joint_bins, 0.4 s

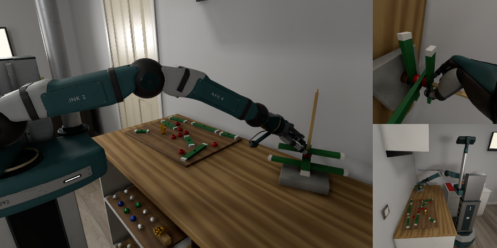R joints -70 73 46 0 -64, 376 792 941, 70 34 -62, -44 90 0, 24, tips 15 20 124, 15 74 126, 6 44 73. Torso joints 678. Base. Camera 704 23 1322, -74 58 -35, 63 78 -4

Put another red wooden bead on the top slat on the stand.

127 121 139 124 128 64 128 128 128 128 128 128 128 128 128 128 128 128 128
